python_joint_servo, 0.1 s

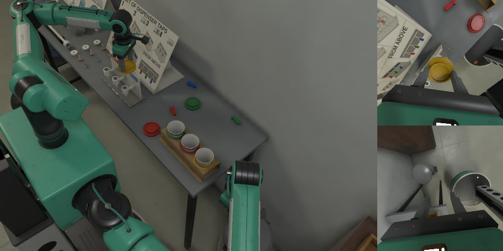R joints 90 83 -75 129 -81 101 -44, 404 -396 200, 0 1 -100, -100 0 0, 51. L joints 118 68 -108 119 102 -93 -11, 477 349 210, 0 1 -100, -87 -50 -1, 56. Torso joints 567. Base. Camera -12 -630 1189, 40 46 -79, 78 -62 4
right.servo_j([1.575, 1.457, -1.313, 2.246, -1.406, 1.764, -0.768])
right.gripper.move(0.051)
left.servo_j([2.067, 1.192, -1.888, 2.081, 1.785, -1.616, -0.186])
left.gripper.move(0.056)
torso.move(0.567)
base.move(0.000, 0.000, 0.000)

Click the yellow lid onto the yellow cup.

left.servo_j([2.034, 1.075, -1.857, 2.095, 1.810, -1.573, -0.062])
left.gripper.move(0.055)
